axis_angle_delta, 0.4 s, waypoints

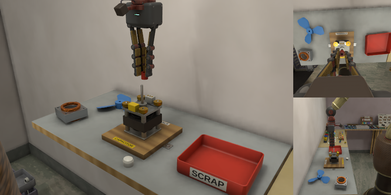R 590 168 214, -1 0 -100, 23 -97 0, 17. Camera 171 -415 422, 54 75 -38, 80 -59 -1

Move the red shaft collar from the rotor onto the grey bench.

position: 9.5 2.3 -8.8; gripper: 0.9
